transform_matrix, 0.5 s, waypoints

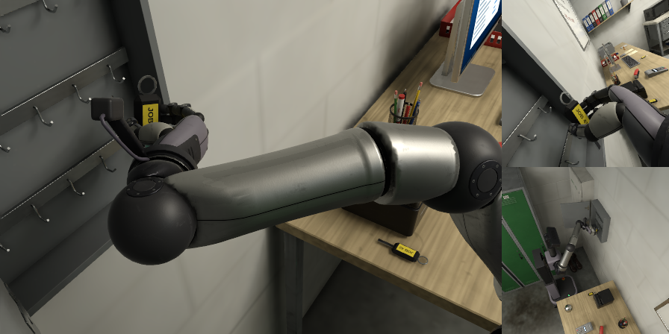R 546 11 567, 96 -22 -18, -25 -96 -15, 29, tips 13 16 104, 17 59 105, 4 57 105, -11 55 101. Camera 181 286 868, 47 -58 -66, -81 -58 -6
matrix: 0.134 -0.252 0.958 0.546 -0.191 -0.956 -0.224 0.011 0.972 -0.153 -0.177 0.567; gripper: 0.029; thumb: 0.013 0.016 0.104; index: 0.017 0.059 0.105; middle: 0.004 0.057 0.105; ring: -0.011 0.055 0.101

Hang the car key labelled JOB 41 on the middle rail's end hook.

matrix: 0.139 -0.250 0.958 0.581 -0.188 -0.957 -0.222 0.007 0.972 -0.149 -0.180 0.562; gripper: 0.015; thumb: 0.014 0.030 0.101; index: 0.018 0.050 0.103; middle: 0.003 0.052 0.103; ring: -0.011 0.053 0.101
